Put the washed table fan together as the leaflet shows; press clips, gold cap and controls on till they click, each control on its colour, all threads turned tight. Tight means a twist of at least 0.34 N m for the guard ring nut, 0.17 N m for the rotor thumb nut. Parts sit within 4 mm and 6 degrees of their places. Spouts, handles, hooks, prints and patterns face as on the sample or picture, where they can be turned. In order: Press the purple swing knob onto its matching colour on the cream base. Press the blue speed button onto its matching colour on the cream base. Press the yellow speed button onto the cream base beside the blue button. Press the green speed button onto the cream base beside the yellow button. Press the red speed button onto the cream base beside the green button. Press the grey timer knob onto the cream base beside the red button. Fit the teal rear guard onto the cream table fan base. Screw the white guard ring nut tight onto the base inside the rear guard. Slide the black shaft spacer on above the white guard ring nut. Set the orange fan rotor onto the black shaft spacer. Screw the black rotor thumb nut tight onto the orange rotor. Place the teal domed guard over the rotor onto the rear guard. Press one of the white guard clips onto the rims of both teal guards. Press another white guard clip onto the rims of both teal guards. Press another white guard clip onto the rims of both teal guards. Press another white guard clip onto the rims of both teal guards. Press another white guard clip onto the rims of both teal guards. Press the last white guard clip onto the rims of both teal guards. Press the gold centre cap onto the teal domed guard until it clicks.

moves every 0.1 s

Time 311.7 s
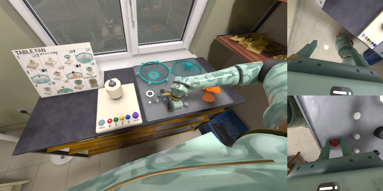C555 R542636322500600501478499598033e607550310 L383545254500600500582500558110e386492182 E482555

hold
R500500499500500500467
hold
hold
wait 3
R498493500
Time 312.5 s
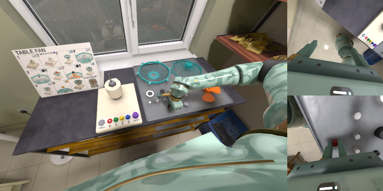C555 R542636322500600501478499598018e607550310 L383545254500600500582500558110e386492182 E482555

R494486499
R484479496
R472477492
R460479490
R453484488e460500525
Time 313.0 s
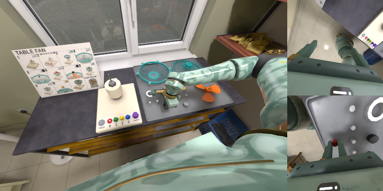C555 R531626319500600501478499598018e600549315 L383545254500600500582500558110e386492182 E482555

R450487487e454501524
R450488486e452502521
R450488486
R450489486
R449490487
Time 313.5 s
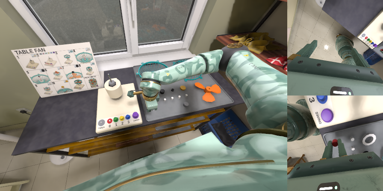C555 R505620312500600501478499598018e574549325 L383544254500600500582500558110e387491182 E482555

R449492487
R449494486
R449496486500500501500
R448497486
R449498487
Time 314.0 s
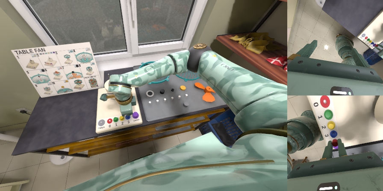C555 R478617305500600501478500598018e546550326 L383544254500600500582500558110e387491182 E482555

R450498487
R451498487500500501500
R459498489
R470498492
R483498496
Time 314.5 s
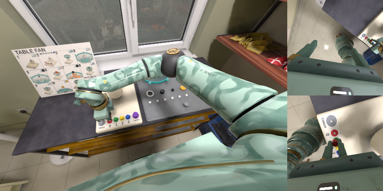C555 R456616300500600500478500598018e525550319 L383545254500600500582500558110e387491182 E482555

R492499499
hold
R500500500
hold
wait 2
R500504500
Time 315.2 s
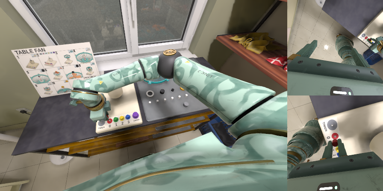C555 R454616299499600500478499598018e523550318 L383544254500600500582500558110e387491182 E482555

R500509500
R500517500
R501521500
R501521499
R500517500
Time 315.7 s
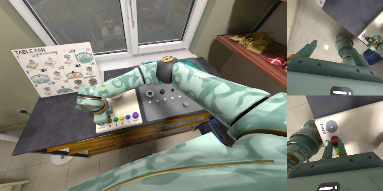C555 R454625299500600500478500598018e523555317 L383544254500600500582500558110e387491182 E482555

R500515500
R500513500e501511496
R501512500
R500514500
R500516500
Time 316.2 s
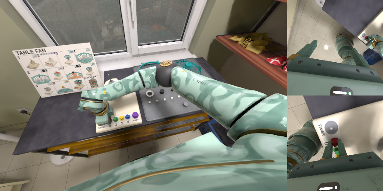C555 R453629300499600501479499598018e522559316 L383545254500600500582500558110e386492182 E482555

R500518500
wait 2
R500508500
R501499500
R500497500
hold
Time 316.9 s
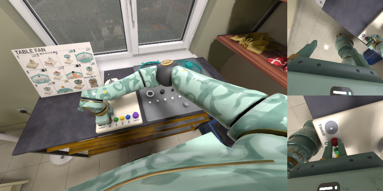C555 R454628299500600500478500598018e523558315 L383545254500600500582500558110e387492181 E482555

hold
hold
hold
R500497500500500500510
R500497500500500500509
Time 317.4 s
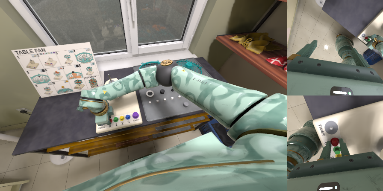C555 R454628300500600501478499598028e522558316 L383545254500600500582500558110e387492182 E482555

hold
hold
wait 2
R504494500
R509488501
R520484505
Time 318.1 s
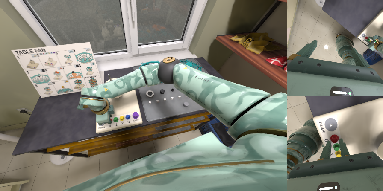C555 R456625300500600501478499598027e524557317 L383545254500600500582500558110e387492182 E482555

R532484508500500500517
R544489511
R551495512
R554498513e553498513
R555499513
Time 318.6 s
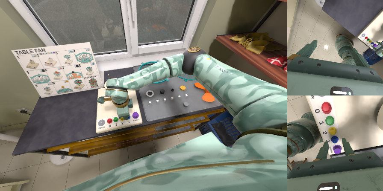C555 R480621306499600501478499598044e545553325 L383545254500600500582500558110e387492182 E482555

R555501513
R555501513
R554502513
R554503513
R554504514
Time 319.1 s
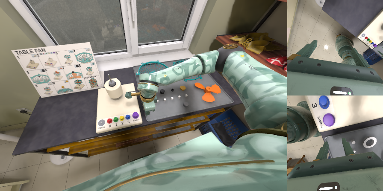C555 R508622312499600500478499598044e574550325 L383545254500600500582500558110e387492182 E482555

R554503513
R554503513
R554504513
R554504513
R554503513
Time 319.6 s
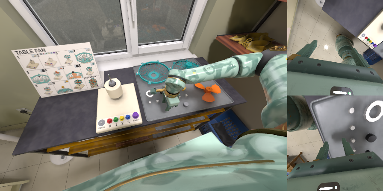C555 R536623319499600500478500598044e602546314 L383545254500600500582500558110e386492182 E482555

R553503513
R553503513
R553503513
R552503513
R543503511
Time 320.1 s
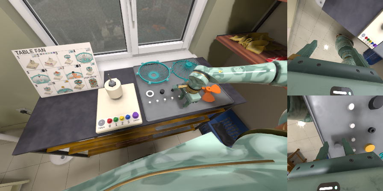C555 R563625326499600500478500598044e621542296 L383545254500600500582500558110e386492182 E482555

R532502508
R519501505501500499500
R509500502
hold
hold
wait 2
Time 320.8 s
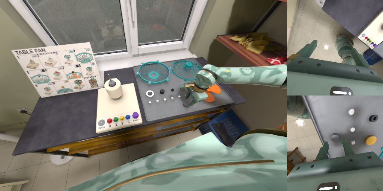C555 R570626328499600501478499598044e625541291 L383545254500600500582500558110e386492182 E482555

hold
hold
R500503500
R499508500
R499513500
R499516500
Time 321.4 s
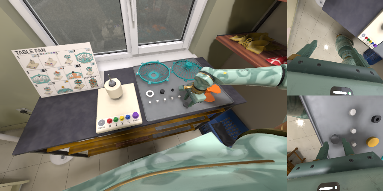C555 R569630328500600501478499598044e624542292 L383545254500600500582500558110e387492182 E482555

R499516499
R499514499
R500510500
R501506500
R500503500
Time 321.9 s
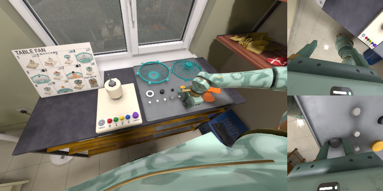C555 R569635328500600501478499598044e623544294 L383545254500600500582500558110e387492182 E482555

hold
hold
hold
R500499500500500500460
R500499500500500500460
R500499500500500500471
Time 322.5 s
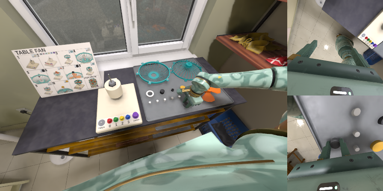C555 R569635328500600501478499598029e622544294 L383545254500600500582500558110e386492182 E482555

hold
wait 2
R498494499
R493487498
R481481495
R469480492
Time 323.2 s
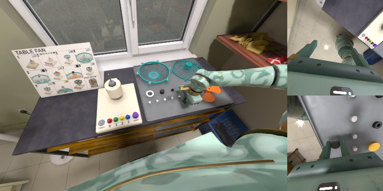C555 R564630327500600501478499598029e622543295 L383545254500600500582500558110e386492182 E482555

R458483489e481499524
R450488488
R447491487
R447492486
R446492486
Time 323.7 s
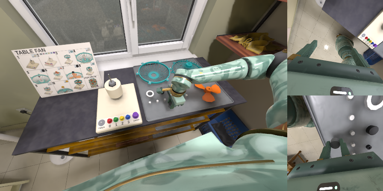C555 R538624320500600501478499598029e608545310 L383545254500600500582500558110e387492182 E482555

R446492486499500501500
R447492487
R447492486
R447492486
R447492486
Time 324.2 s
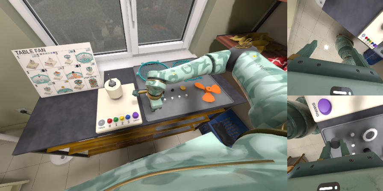C555 R510620313500600500478500598029e583549323 L383545254500600500582500558110e387492182 E482555

R446493487
R446494487
R447495487
R447497486
R447497486
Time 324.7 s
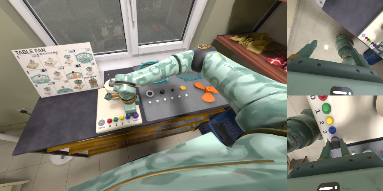C555 R482618307500600500478500598029e553551327 L383545254500600500582500558110e387492182 E482555

R447497487
R447497487
R447498487
R448498487
R450498488
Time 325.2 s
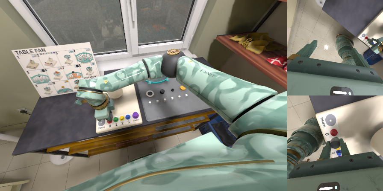C555 R455617300500600500478500598029e526551319 L383545254500600500582500558110e387492182 E482555

R457498490
R468498493
R481499496
R491499499
hold
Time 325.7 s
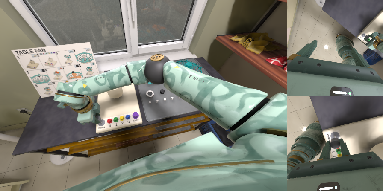C555 R443616297500600500478500598029e513551312 L383545254500600500582500558110e387492182 E482555

hold
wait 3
R501504500
R501510500
R500517500
R500521500
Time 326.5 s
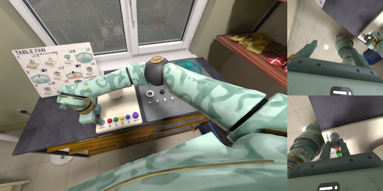C555 R443620297500600500478500598029e512553311 L383545254500600500582500558110e387492182 E482555

R500521500
R501518499
R501514500
R500512500
R500512500
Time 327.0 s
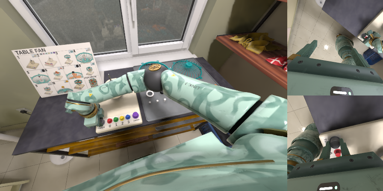C555 R442628297500600500478500598029e512558309 L383545254500600500582500558110e386492182 E482555

R500515500
R501517501
R501518501
R501519501
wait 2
R501508501
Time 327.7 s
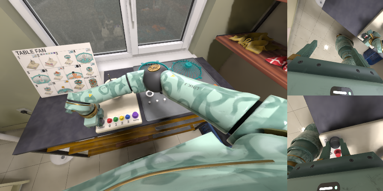C555 R442629298499600501478499598029e511558309 L383545254500600500582500558110e386492182 E482555

R501499501
R501497501
hold
hold
R500496501
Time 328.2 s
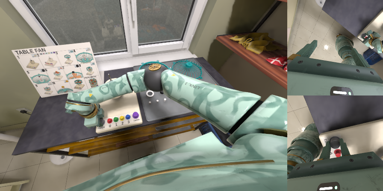C555 R443628297499600501478499598029e512557309 L383545254500600500582500558110e387492182 E482555

hold
hold
hold
R501496501500500500510
hold
hold
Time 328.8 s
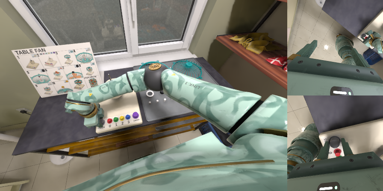C555 R443628297499600501478499598039e512557310 L383545254500600500582500558110e387492182 E482555

R500500499
hold
hold
hold
R502493501
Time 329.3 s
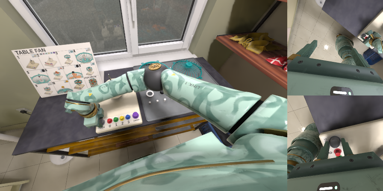C555 R443628297500600501478499598039e512557309 L383545254500600500582500558110e387492182 E482555

R505485504e506494507
R513476510e514489514
R521472517500499500493
R530474525
R536480530500499500500
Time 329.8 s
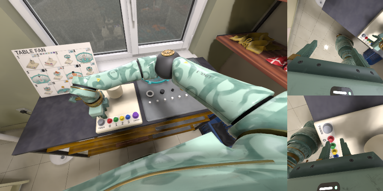C555 R453615305499600501477499597032e521550317 L383545254500600500582500558110e387492182 E482555

R541488533500499500500
R542494534500498499500
R543497535
R543499535
R543500535500499500500
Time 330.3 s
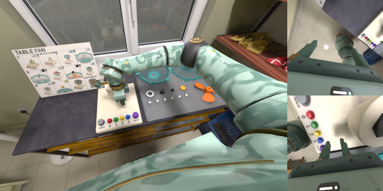C555 R475613323499600501475499597032e544545326 L383545254500600500582500558110e387492182 E482555

R543500535500498500500
R542501534e540499503
R542502535500499499500
R543503535500499499500
R543502535500498500500
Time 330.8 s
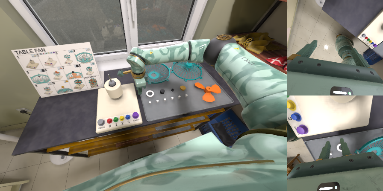C555 R494613339499600500473499596032e565544327 L383545254500600500582500558110e387492182 E482555

R542502534
R542502535501499499500
R542502534500499499500
R542503535500499500500
R542503534500498500500
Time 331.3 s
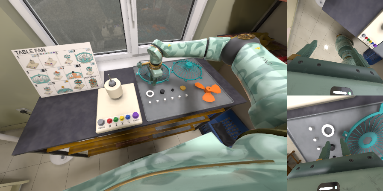C555 R518615359499600500470500595032e579542325 L383545254500600500582500558110e387492182 E482555

R541503533
R534502527
R525501520
R515500512501499499500
R507500506
